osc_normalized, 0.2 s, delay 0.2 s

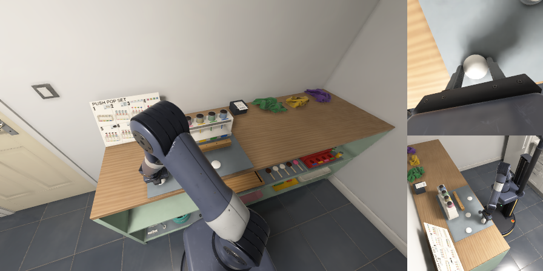R 437 255 26, 27 1 -96, 1 -100 0, 55. Base. Head -17 46. Camera 18 132 743, 67 -20 -72, -28 -96 0

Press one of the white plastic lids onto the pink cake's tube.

[0.015, -0.015, 0.064, 0.000, 0.000, 0.000, 0.18, 0.000, 0.000, 0.000, 0.000, 0.000]
